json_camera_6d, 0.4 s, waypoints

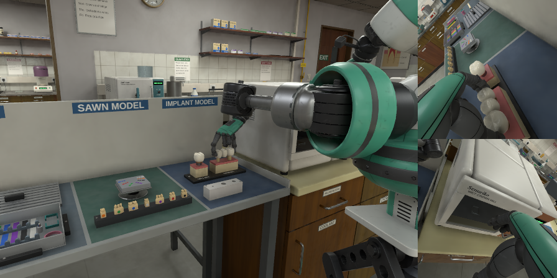R 455 -144 925, -2 97 24, -14 -24 96, 96, tips 15 -12 123, 21 106 124, 4 106 125, -13 107 122, -28 104 102. L 65 49 1106, -1 97 24, 86 -12 50, 81, tips 15 1 125, 24 -95 126, 6 -95 125, -10 -42 56, -22 -42 50. Base. Camera 411, 2 -97 -24
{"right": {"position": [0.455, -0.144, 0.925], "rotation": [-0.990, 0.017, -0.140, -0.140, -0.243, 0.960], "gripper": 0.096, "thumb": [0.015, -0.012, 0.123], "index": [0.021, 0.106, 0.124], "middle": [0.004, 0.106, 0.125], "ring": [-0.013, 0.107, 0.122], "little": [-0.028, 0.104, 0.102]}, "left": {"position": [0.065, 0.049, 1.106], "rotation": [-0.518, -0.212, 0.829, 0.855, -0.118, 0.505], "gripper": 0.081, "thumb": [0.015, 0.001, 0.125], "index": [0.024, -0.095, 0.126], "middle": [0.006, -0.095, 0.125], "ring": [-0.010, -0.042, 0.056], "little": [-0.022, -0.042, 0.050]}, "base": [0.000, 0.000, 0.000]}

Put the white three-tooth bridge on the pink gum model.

{"right": {"position": [0.454, -0.144, 0.926], "rotation": [-0.990, 0.017, -0.140, -0.139, -0.243, 0.960], "gripper": 0.096, "thumb": [0.015, -0.012, 0.123], "index": [0.021, 0.106, 0.124], "middle": [0.004, 0.106, 0.125], "ring": [-0.013, 0.107, 0.122], "little": [-0.028, 0.104, 0.102]}, "left": {"position": [0.065, 0.063, 1.110], "rotation": [-0.526, -0.218, 0.822, 0.851, -0.116, 0.513], "gripper": 0.067, "thumb": [0.015, -0.022, 0.125], "index": [0.023, -0.086, 0.127], "middle": [0.006, -0.082, 0.124], "ring": [-0.011, -0.042, 0.057], "little": [-0.021, -0.041, 0.051]}, "base": [0.000, 0.000, -0.001]}
